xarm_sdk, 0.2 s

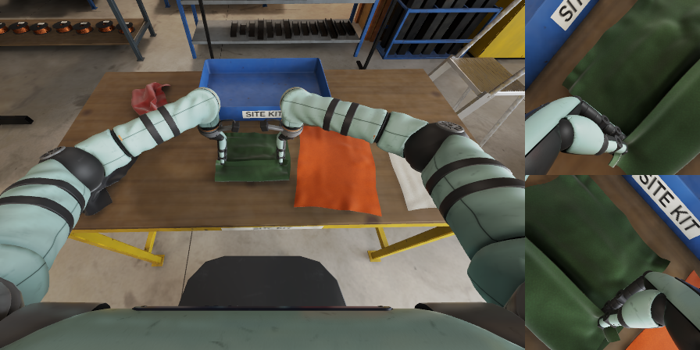R 473 -59 28, -58 4 -81, 82 4 -58, 0, tips 13 37 105, 18 44 106, 4 41 106. L 473 129 27, -58 -1 -82, -82 0 58, 0, tips 13 -36 106, 19 -43 106, 3 -38 105. Base. Head 0 55. Camera 100 0 557, 52 0 -86, 0 -100 0
right.set_servo_cartesian([473.5, -58.6, 27.8, -144.7, -3.1, 90.5])
right.set_gripper_position(0)
right.move_thumb(13.1, 36.6, 105.3)
right.move_index(18.5, 43.6, 105.9)
right.move_middle(3.7, 41.2, 106.0)
left.set_servo_cartesian([472.7, 129.1, 27.4, 144.8, -0.7, -89.8])
left.set_gripper_position(0)
left.move_thumb(13.0, -35.6, 105.6)
left.move_index(18.6, -43.1, 105.8)
left.move_middle(3.3, -38.1, 105.5)
base.move(0.0, 0.0, 0.0)
head.move(0.0, 55.0)

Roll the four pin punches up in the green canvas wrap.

right.set_servo_cartesian([477.7, -58.3, 27.2, -144.7, -3.1, 90.4])
right.move_thumb(17.3, 72.6, 85.9)
right.move_index(15.5, 22.1, 93.9)
right.move_middle(4.4, 29.2, 98.6)
left.set_servo_cartesian([476.9, 129.3, 26.8, 144.8, -0.6, -89.8])
left.move_thumb(17.4, -70.7, 87.1)
left.move_index(14.6, -20.9, 94.1)
left.move_middle(5.3, -27.1, 98.3)
base.move(0.0, 0.2, 0.0)
